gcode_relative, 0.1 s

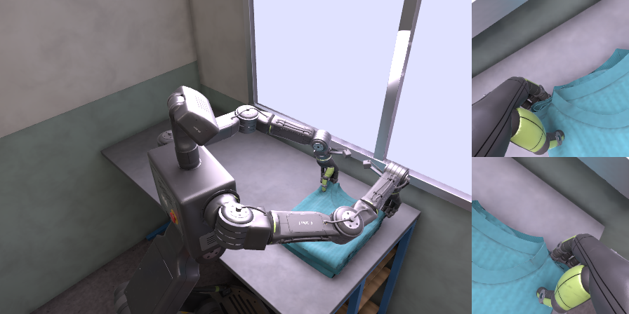R 618 -215 67, -46 2 -89, 87 24 -44, 36, tips 15 22 124, 21 73 125, 4 73 125, -13 73 122, -28 75 109. L 566 -17 72, -38 -26 -89, -86 -25 44, 35, tips 15 -22 125, 21 -72 125, 4 -72 125, -13 -72 122, -28 -74 109. Base. Camera -224 -801 1061, 36 72 -60, 87 -50 -7

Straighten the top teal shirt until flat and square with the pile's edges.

T1 G91 G1 X3.0 Y0.7 Z0.3 A0.1 B-0.4 C0.0 S49.9
T1 M100 (thumb) 0.0 -8.0 0.0
T1 M100 (index) 0.0 7.3 0.0
T1 M100 (middle) 0.0 7.4 0.0
T1 M100 (ring) 0.0 7.1 0.1
T1 M100 (little) 0.9 7.2 0.1
T2 G91 G1 X4.8 Y1.1 Z1.3 A0.1 B-1.2 C0.0 S48.4
T2 M100 (thumb) 0.0 9.9 0.0
T2 M100 (index) 0.0 -9.8 -0.2
T2 M100 (middle) 0.0 -10.3 -0.2
T2 M100 (ring) 0.0 -9.9 0.1
T2 M100 (little) -0.1 -10.0 0.1
